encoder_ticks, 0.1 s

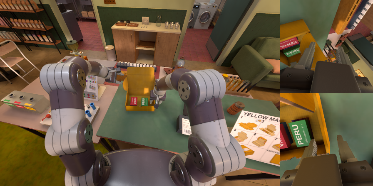R joints -12 8 33 97 -2 29 17, 461 -109 82, 22 2 -98, -5 -100 -4, 52. L joints 7 24 12 90 56 40 28, 589 136 184, 47 -48 -74, 81 -10 58, 54. Torso joints 578. Base. Head 0 49. Camera 20 1 679, 66 0 -75, 0 -100 0
1912,2143,2425,3155,2020,2372,2242,52,2129,2321,2183,3075,2686,2500,2363,54,578,0,0,2048,2048,2602

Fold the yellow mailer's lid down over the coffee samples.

1988,2120,2400,3155,2172,2434,2168,52,2129,2322,2182,3074,2685,2500,2365,54,578,0,0,2048,2048,2602
